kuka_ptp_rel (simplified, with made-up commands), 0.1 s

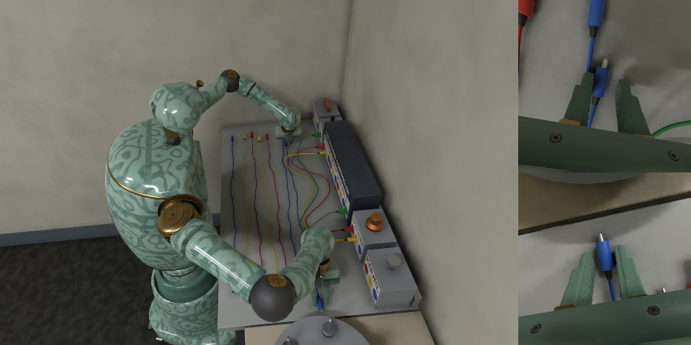R joints 116 60 -128 115 -137 102 -56, 435 -393 15, -6 -39 -92, -99 15 0, 23. L joints 114 43 -127 89 106 -89 156, 562 375 17, 5 39 -92, 99 -15 -1, 25. Torso joints 236. Base. Camera 216 -813 989, 12 72 -68, 97 -23 -7

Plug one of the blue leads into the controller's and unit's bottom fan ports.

R: GRIP(23.7)
L: GRIP(24.4)
